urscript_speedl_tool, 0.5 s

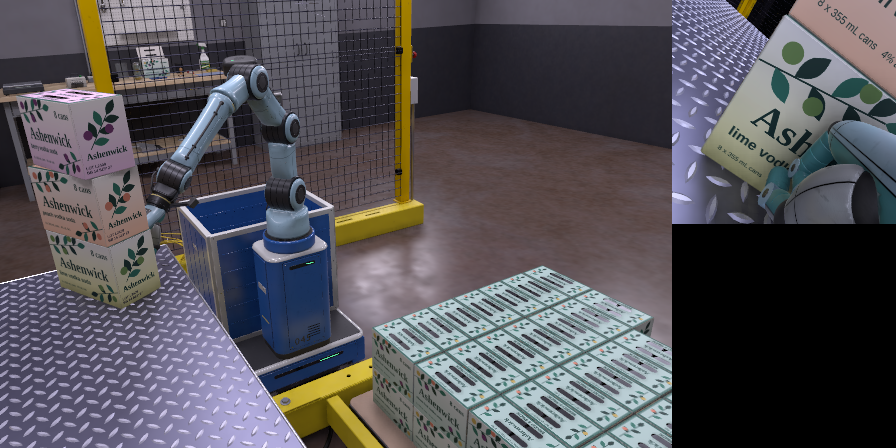R -533 616 1246, -12 97 -19, -50 -23 -83, 0, tips 41 78 121, 24 50 76, 6 48 75, -12 45 70, -26 44 65. Camera 1485, -2 38 92, 100 4 0

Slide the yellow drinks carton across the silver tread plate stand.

speedl(in_tool([0.001, 0.031, 0.006, 0.00, 0.00, 0.00]), a=5)
rq_move(255)
set_thumb([0.000, 0.000, 0.000])
set_index([0.000, 0.000, 0.000])
set_middle([0.000, 0.000, 0.000])
set_ring([0.000, 0.000, 0.000])
set_little([0.000, 0.000, 0.000])
